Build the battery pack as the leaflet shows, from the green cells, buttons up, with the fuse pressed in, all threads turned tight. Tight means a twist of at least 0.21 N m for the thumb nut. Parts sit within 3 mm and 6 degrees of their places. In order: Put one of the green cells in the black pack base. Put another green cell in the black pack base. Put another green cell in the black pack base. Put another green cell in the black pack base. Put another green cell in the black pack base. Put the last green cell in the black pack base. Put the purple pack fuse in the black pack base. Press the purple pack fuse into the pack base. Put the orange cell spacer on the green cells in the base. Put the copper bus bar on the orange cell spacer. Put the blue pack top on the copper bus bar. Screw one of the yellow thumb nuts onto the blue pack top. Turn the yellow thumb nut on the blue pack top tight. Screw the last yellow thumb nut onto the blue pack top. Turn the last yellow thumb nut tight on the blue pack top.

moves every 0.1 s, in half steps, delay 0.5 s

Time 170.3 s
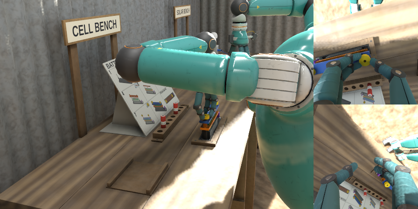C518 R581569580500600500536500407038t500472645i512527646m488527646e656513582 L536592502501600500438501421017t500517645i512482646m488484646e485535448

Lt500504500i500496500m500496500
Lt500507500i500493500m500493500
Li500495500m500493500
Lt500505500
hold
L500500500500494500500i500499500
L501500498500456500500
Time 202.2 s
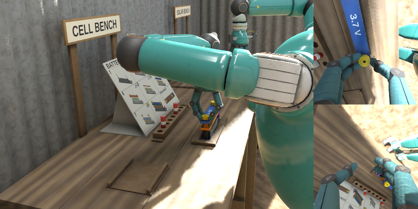C518 R581569580500600500536500407038t500472645i512527646m488527646e656513582 L538593502499600501579501439016t500516645i512482646m488484646e486529449

Lt500487495i500512496m500508497
Lt500501500i500500501m500499500
Lt500502500i500498500m500498500
Lt500502500i500497500m500497500
Lt500503500i500496500m500495500
Lt500509499i500491500m500489500
Lt500516499i500483500m500482500
Lt500512500i500488500m500483500
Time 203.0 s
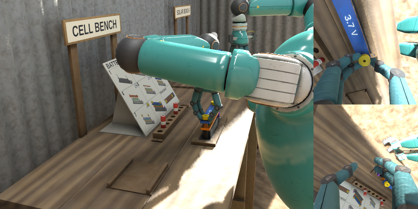C518 R581569580500600500536500407038t500472645i512527646m488527646e656513582 L538593501500600501573501432018t500518646i512481646m488485646e485530449

Li500495500m500491500
Lm500499500
L500486500
L498466499
L486448489
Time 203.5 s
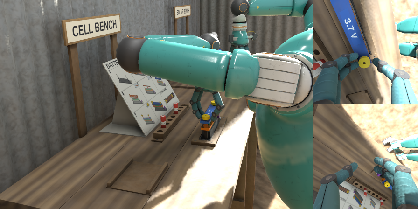C518 R581569580500600500536500407038t500472645i512527646m488527646e656513582 L538593502500600501573501431037t500528645i512472647m488474646e485530449

L468436476
L453430465
L448430459497502501500
L446432458
L446432461e499464436
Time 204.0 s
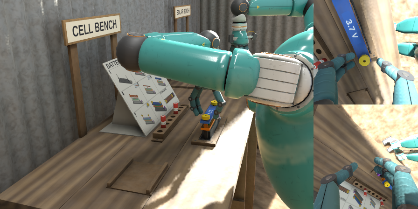C518 R581569580500600500536500407038t500472645i512527646m488527646e656513582 L538589502500600502573501431051t500534646i512467646m488466646e486528449

L454444468e501470447
L468458476
L480476486
L491490495
hold
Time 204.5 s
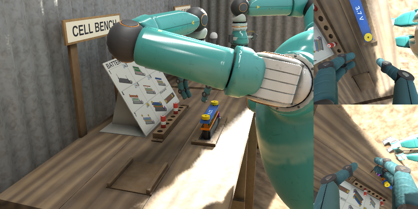C518 R581569580500600500536500407038t500472645i512527646m488527646e656513582 L526571493500600501572501431051t500534646i512467646m488467646e482520433

hold
hold
hold
hold
hold
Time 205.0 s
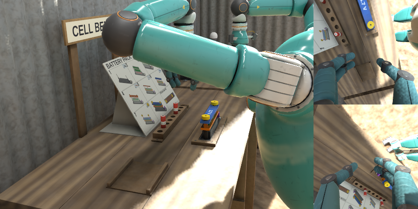C518 R581569580500600500536500407038t500472645i512527646m488527646e656514582 L518561488500600501572500431051t500534646i512467646m488467646e482515423

hold
hold
hold
hold
hold
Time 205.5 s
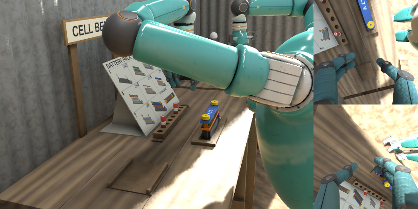C518 R581569580500600500536500407038t500472645i512527646m488527646e656514582 L518561488500600500572500431051t500534646i512467646m488467646e482515424

hold
hold
hold
hold
hold
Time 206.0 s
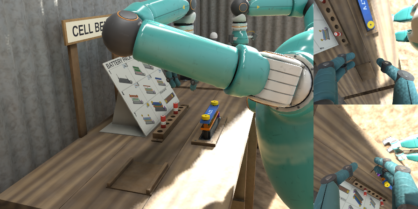C518 R581569580500600500536500407038t500472645i512527646m488527646e656514582 L518561488500600500572500431051t500534646i512467646m488467646e482515424

done
